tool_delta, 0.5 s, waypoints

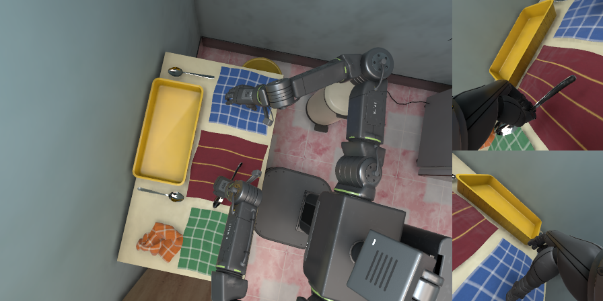R 51 853 225, 0 100 0, -96 0 26, 81, tips 13 -10 103, 18 89 104, 3 90 105, -11 90 102, -24 88 86. L 6 888 -59, 18 96 -23, 87 -26 -42, 0, tips 13 -34 105, 18 -42 105, 3 -41 104, -10 -41 103, -23 -39 92. Base. Camera 995, 0 100 8, 100 0 0

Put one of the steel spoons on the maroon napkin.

R500500500 L560509545486508472500t501488496i499505498m500500500r500502499l500500500
